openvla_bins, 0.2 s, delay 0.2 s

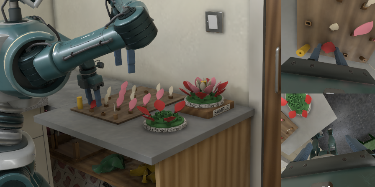R -49 -88 1453, 6 96 28, 36 24 -90, 110. L -189 36 1921, 15 92 37, 71 16 -69, 43. Base. Camera 1472, -6 -96 -28

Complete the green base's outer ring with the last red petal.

128 128 128 128 128 128 255 128 120 125 128 128 128 91 128 128 128
